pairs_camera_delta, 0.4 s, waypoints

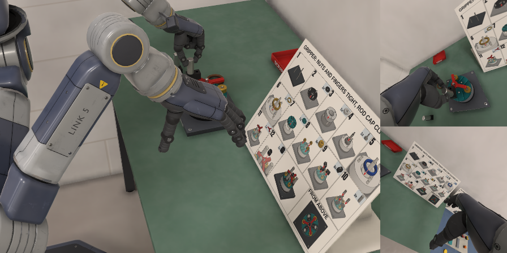R 15 20 820, 2 77 64, 96 -19 20, 96, tips 15 -12 123, 21 106 124, 4 106 125, -13 107 122, -28 104 102. L 0 -169 1279, 5 76 64, -86 36 -37, 4, tips 15 -34 124, 15 -61 125, 7 -45 62, -10 -43 56, -22 -41 51. Base. Camera 865, -2 -77 -64

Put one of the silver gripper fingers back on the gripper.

R: position x=+0 y=+0 z=+0 rotation rx=+0.0 ry=+0.1 rz=-0.1 thumb thumb_x=+0 thumb_y=+0 thumb_z=+0 | L: position x=+0 y=+15 z=+13 rotation rx=+0.1 ry=+0.7 rz=+0.8 grip=-4 thumb thumb_x=+1 thumb_y=-13 thumb_z=-4 index index_x=+2 index_y=+12 index_z=-3 middle middle_x=+0 middle_y=+0 middle_z=+0 ring ring_x=+0 ring_y=+1 ring_z=+0 little little_x=+0 little_y=+0 little_z=+0 | base forward=+0 left=+0 turn_left=+0.0
